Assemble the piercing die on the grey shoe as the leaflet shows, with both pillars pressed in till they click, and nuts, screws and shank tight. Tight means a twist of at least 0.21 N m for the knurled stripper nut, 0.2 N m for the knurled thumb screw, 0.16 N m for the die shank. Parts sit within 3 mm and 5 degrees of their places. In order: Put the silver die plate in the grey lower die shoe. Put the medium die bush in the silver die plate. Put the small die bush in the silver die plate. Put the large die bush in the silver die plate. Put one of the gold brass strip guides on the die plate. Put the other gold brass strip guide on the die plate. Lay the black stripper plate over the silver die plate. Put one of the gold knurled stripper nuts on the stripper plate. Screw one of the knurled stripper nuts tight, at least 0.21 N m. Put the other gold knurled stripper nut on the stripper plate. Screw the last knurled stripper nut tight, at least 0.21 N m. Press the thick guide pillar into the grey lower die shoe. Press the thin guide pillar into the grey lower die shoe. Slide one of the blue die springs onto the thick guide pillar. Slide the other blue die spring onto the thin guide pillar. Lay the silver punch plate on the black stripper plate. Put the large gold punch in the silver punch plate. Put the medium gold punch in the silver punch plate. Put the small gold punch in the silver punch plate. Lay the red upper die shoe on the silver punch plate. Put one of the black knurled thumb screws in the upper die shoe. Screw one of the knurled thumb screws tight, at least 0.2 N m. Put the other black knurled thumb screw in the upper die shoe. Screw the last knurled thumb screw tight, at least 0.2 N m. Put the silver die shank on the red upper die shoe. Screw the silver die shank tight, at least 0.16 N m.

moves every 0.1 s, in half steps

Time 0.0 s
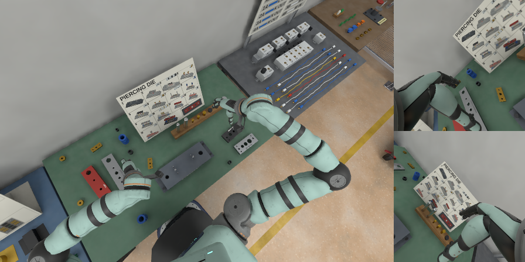C568 R540665332500600500434500575080t513490603i518589604m503590605e610629266 L453689279500600500566500425081t513510603i518411604m503410605e410656216

R500496496 L500498496
hold
Li501500500
L500496498m501500500
Li502500500m502500500
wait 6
Ri501500500
Rm501500500
Ri502500500m502500500
hold
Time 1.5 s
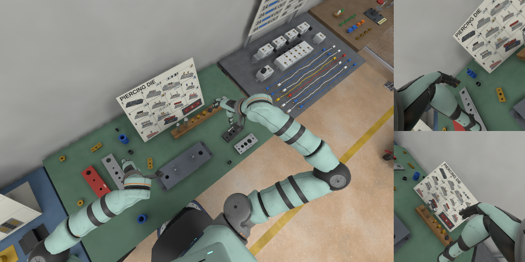C568 R540665332500600500434500575080t513490603i520589604m505590605e610629266 L453689279500600500566500425081t513510603i520411604m505410605e410656216

hold
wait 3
B499498500
B497492499
B495483498
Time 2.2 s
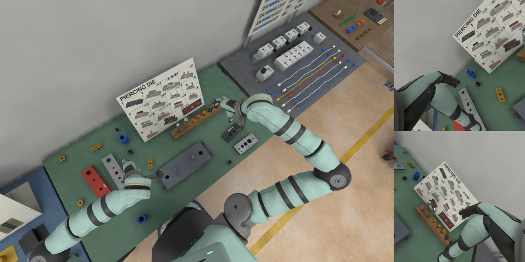C568 R540664332501600500434500575080t513490603i520589604m505590605e611629266 L454689279501600500566500425081t513510603i520411604m505410605e411656216

B493474497
B490466496
B488460495
B486453494
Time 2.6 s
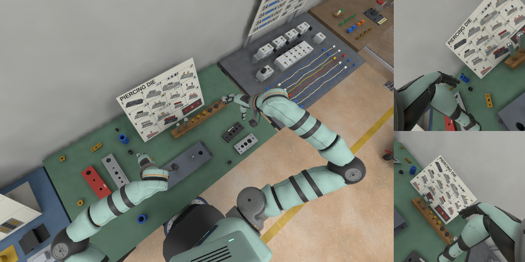C568 R556665338500600500435500576080t513490603i520589604m505590605e626629271 L469689287500600500565500424081t513510603i520411604m505410605e425656224

B484447493
B482443493
B481439492
B480436492
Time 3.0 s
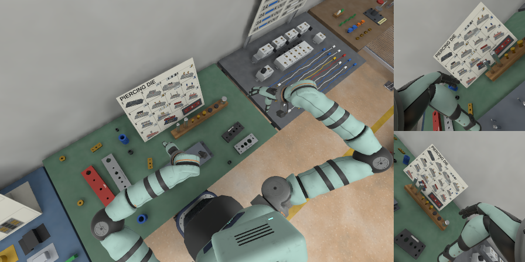C568 R583664348500600500437500578080t513490603i520589604m505590605e651629279 L495689298500600500563500423081t513510603i520411604m505410605e450656237

B480434492
B480434492
B480435492
B481437492
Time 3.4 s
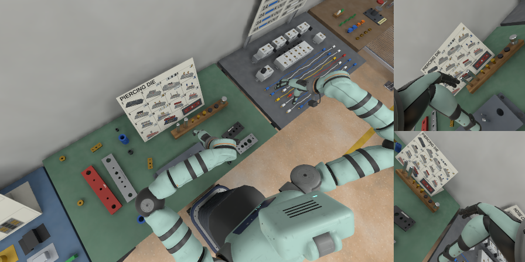C568 R615665359500600500439500579080t513490603i520589604m505590605e681629288 L526689311500600500561500421081t513510603i520411604m505410605e478656250

B482440492
B483444493
B484449494
B486454494
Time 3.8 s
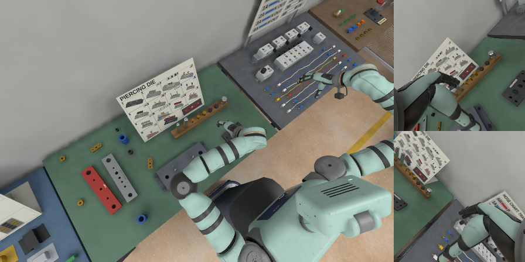C568 R643665367500600500440500580080t513490603i520589604m505590605e707629295 L552689322500600500560500420081t513510603i520411604m505410605e503656262

B488461495
B490469496
B493477497
B496485498
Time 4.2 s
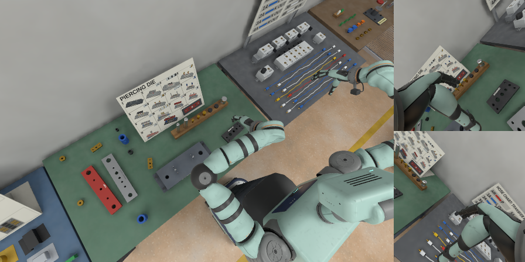C568 R659665372500600500442500581080t513490603i520589604m505590605e722629299 L568689327500600500559500419081t513510603i520411604m505410605e517656268

hold
hold
hold
hold
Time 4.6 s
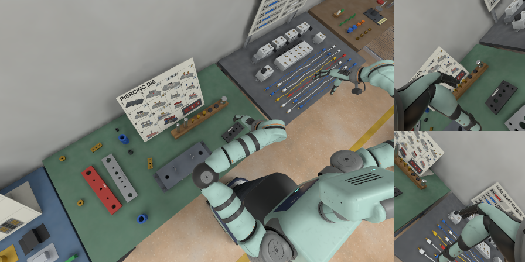C568 R659664372500600500442500581080t513490603i520589604m505590605e724629300 L568689328501600500558500419081t513510603i520411604m505410605e519656269

hold
hold
hold
hold
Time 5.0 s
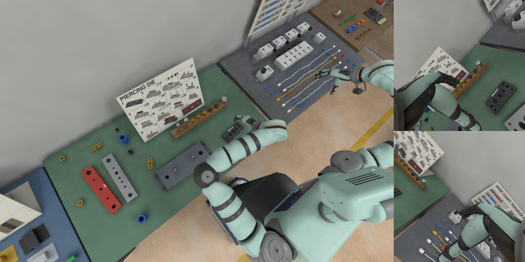C568 R660665372500600500442500581080t513490603i520589604m505590605e724629299 L569689328500600500558500419081t513510603i520411604m505410605e520656269

hold
L514500494t500496501i500507501m500505500
L532508492
L550534490t500496501m500505500
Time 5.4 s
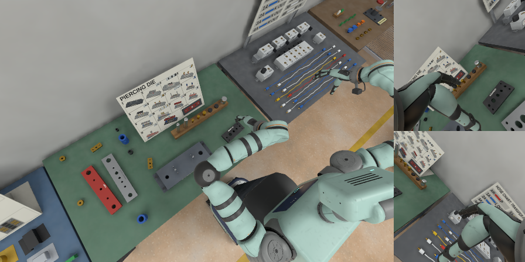C568 R660665372500600500442500581080t513490603i520589604m505590605e724629300 L572690327500600500558500419080t513508604i520417605m505414605e522655270

L558562491t500497501i500501500m500501500
L556580490t500490502i500504501m500504501e534550530
L548590490t500498500i500501500m500502500e534562528
L538596490t500494501i500503500m500504500e530568520
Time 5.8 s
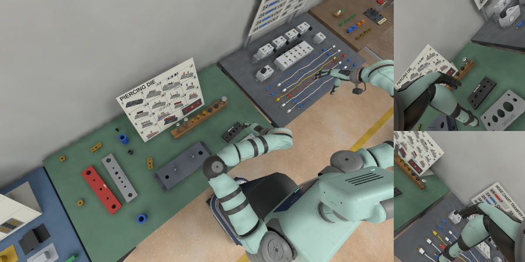C568 R660665372500600500442500581080t513490603i520589604m505590605e723630300 L584707326500600500559500419069t513501606i520420606m505418606e529663277

L530598492t500486501i500508501m500508500e526572514
R500496496 L522598492t500502499i500498500m500500499e522574506
L516592492m500498500e516574500
L508568496
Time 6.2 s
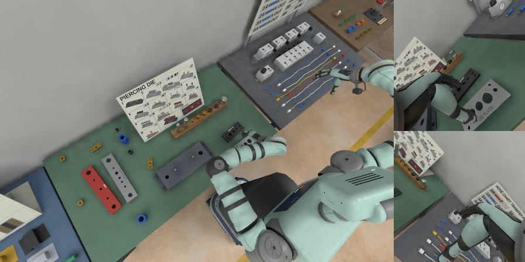C568 R660665372500600500442500581080t513490603i520589604m505590605e724629300 L590729325500600500559500419066t513499605i520420606m505420605e534679279

L502546496
L500522496
hold
hold
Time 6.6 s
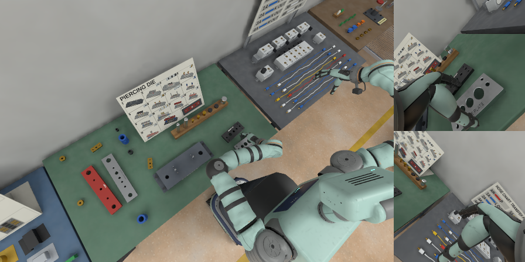C568 R660665372500600500442500581080t513490603i520589604m505590605e724629300 L590736325500600500558500419072t513503604i520418606m505418605e535684278

hold
hold
hold
L498494496
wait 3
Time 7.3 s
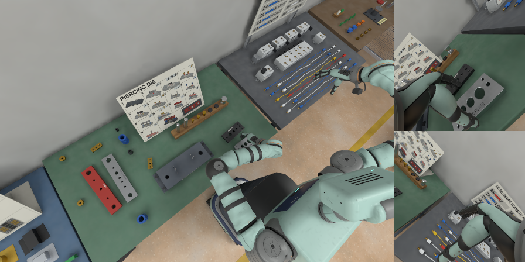C568 R660665372500600500442500581080t513490603i520589604m505590605e724629300 L590736325500600500558500419072t513503604i520418606m505418605e534684278

L502504498
L502514498502500502500t500497500i500501500m500502500
L500524498t500496500i500504500m500504500
L500528498
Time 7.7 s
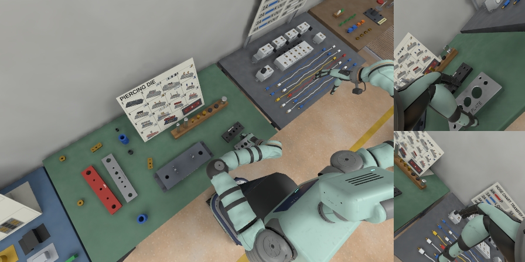C568 R660665372500600500442500581080t513490603i520589604m505590605e724629300 L590739325499600501559501419068t513501604i520420606m505420605e535686278

L500524498t500495501i500501500m500502500
L500518498t500486500i500505500m500506499
L500508498500500500500t499500500i500500499m500501500
L500500496t500503499m500499500
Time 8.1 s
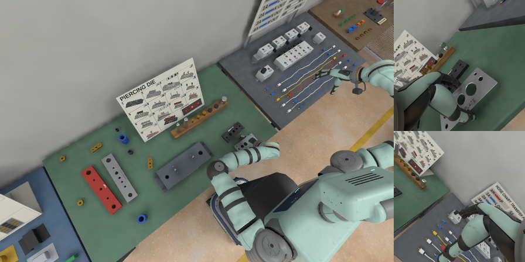C568 R660665372500600500442500581080t513490603i520589604m505590605e724629300 L590744325499600500558501419057t513494605i520425606m505425605e536689277

Lt500506499
Lt500499500i500504500m500503500
Lt500495500i500507500m500505500
Lt500494500
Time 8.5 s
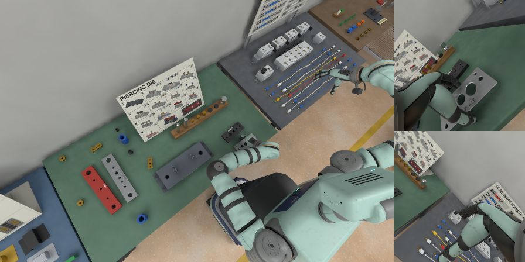C568 R660665372500600500442500581080t513490603i520589604m505590605e724629300 L590744325499600500559501419058t513496604i520426605m505425605e536689277

Lt500495500i500501500m500505500
Lt500493500i500505500
Lt501476497i499514500m500511498
Lt503460490i499522497m500519495
Lt504456486i498524496m499522494
Lt504455485i498526495m499523494
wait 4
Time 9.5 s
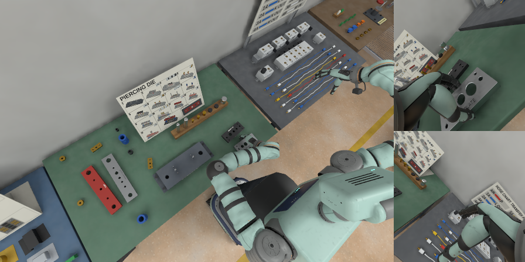C568 R660665372500600500442500581080t513490603i520589604m505590605e724629300 L590744325500600500558500419051t513492605i520428605m505428605e536689277

L498482496
L496466496
L484442494
L468420488
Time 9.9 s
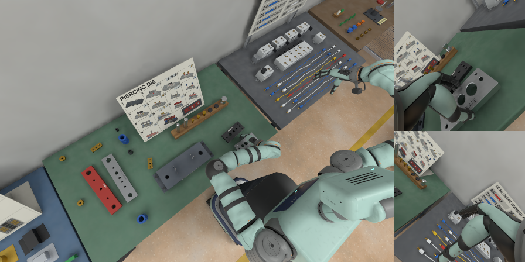C568 R660665372500600500442500581080t513490603i520589604m505590605e724629299 L589738325500600500559500419051t513492605i520428605m505428605e534685277

L444418478
L426426471e430462463
L414438467e424474449
L406448467e425476439
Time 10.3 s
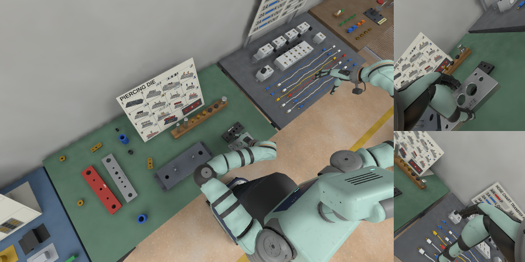C568 R660665372500600500442500581080t513490603i520589604m505590605e724629299 L574724319500600501558501419051t513492605i520428605m505428605e519676269

L404454467e425480429
L404460465e429486421
L402466463e435490413
L400472463e441494407
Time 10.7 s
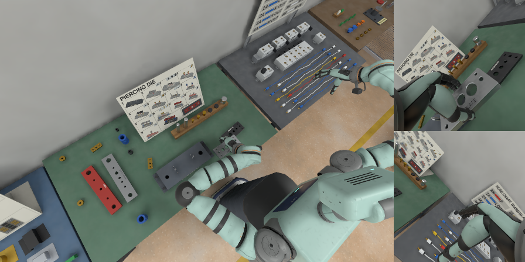C568 R660665372500600500442500581080t513490603i520589604m505590605e724629299 L553717312500600501558501419051t513492605i520428605m505428605e504674252

L400476463e449498404
L400480463e457498400
L400484463e467496400
L400488463e475494400
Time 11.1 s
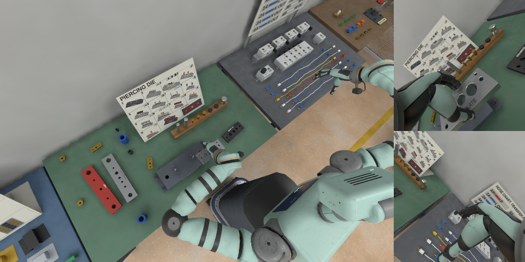C568 R660665372500600500442500581080t513490603i520589604m505590605e724629299 L531714305500600501558501419051t513492605i520428605m505428605e494674230

L400494463500498500500e483494404
L402498463e491494412
L412508467e497496426
L426516471e501498440
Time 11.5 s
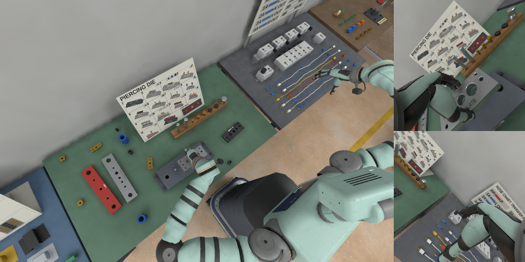C568 R660664372500600500442500581080t513490603i520589604m505590605e724630299 L510716297500600500559500419051t513492605i520428605m505428605e492673210

L452520482e502504466
L478516490e502508486
L494506496e500504496
hold
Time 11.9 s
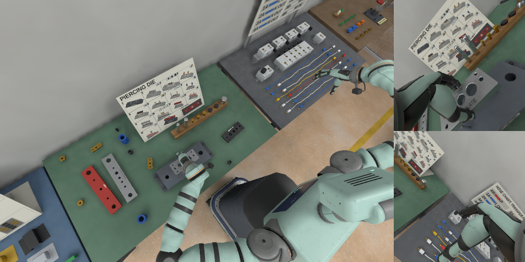C568 R660665372500600500442500581080t513490603i520589604m505590605e724629299 L502721295500600500559500419051t513492605i520428605m505428605e492674204

hold
hold
hold
hold
L504492498
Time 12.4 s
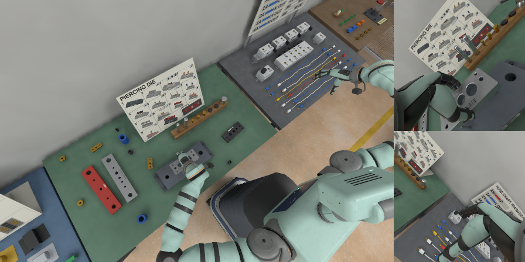C568 R660664372500600500442500581080t513490603i520589604m505590605e724630299 L502721295500600501559501419051t513492605i520428605m505428605e492674204

L506492498
hold
hold
hold
L500494498498500498500
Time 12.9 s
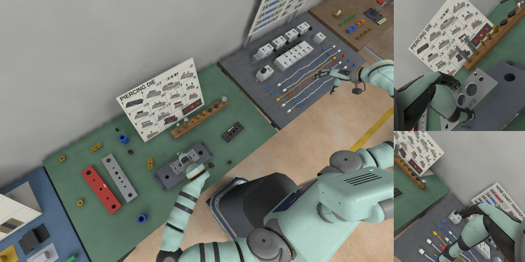C568 R660665372500600500442500581080t513490603i520589604m505590605e724630299 L503721295500600500559500419051t513492605i520428605m505428605e492674205

L500498498498502496500
L500502498
L500504498
L502506498
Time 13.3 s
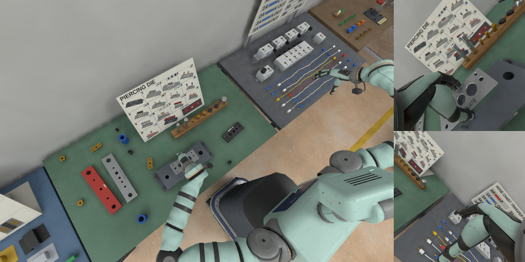C568 R660665372500600500442500581080t513490603i520589604m505590605e724630299 L503724295502600499558499419051t513492605i520428605m505428605e492675205

L502510498
L502512496
L502512496
L502518498
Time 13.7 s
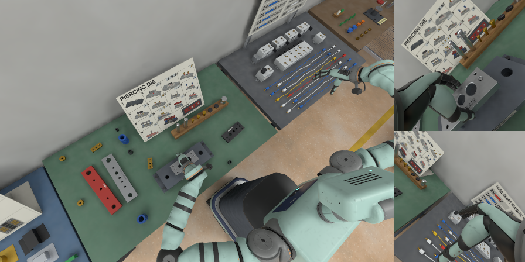C568 R660664372500600500442500581080t513490603i520589604m505590605e724630299 L503729295502600500558499419051t513492605i520428605m505428605e492677204

L504526498
L502526498
L502522498
L502514498
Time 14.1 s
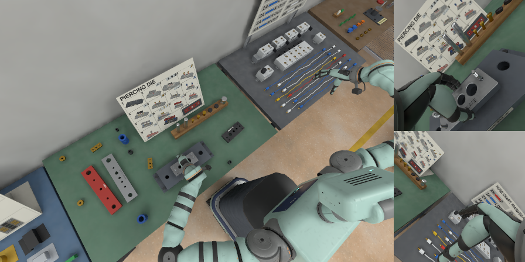C568 R660665372500600500442500581080t513490603i520589604m505590605e724630299 L503736295502600499558499419051t513492605i520428605m505428605e493682205

L502506498
L502500496
hold
L502498498
hold
